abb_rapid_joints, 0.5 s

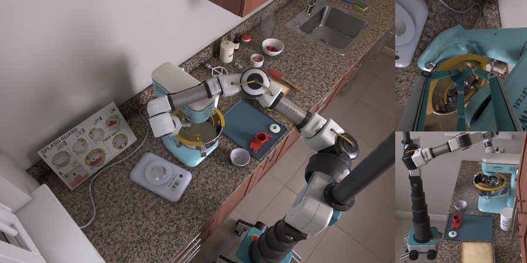R joints 112 3 -118 62 -89 98 -43, 645 -67 264, 21 -55 -81, 1 -82 57, 9, tips 0 -12 199, 8 5 199, -10 6 199. Torso joints 473. Base. Camera 156 485 1296, 32 -46 -83, -82 -57 0
MoveAbsJ [112.5,2.6,-117.7,62.1,-88.8,97.9,-42.9], vmax, fine, tool0;
g_MoveTo 9.2;
Set_thumb [0.0,-11.8,198.8];
Set_index [8.0,4.9,198.9];
Set_middle [-10.3,5.8,199.3];
Set_torso [472.7];
Set_base [0.0,0.0,0.0];

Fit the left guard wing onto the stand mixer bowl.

MoveAbsJ [112.5,2.9,-119.0,62.9,-88.2,96.7,-42.4], vmax, fine, tool0;
g_MoveTo 0.0;
Set_thumb [-1.0,-3.8,196.1];
Set_index [1.6,0.6,196.4];
Set_middle [-0.1,-3.0,194.4];
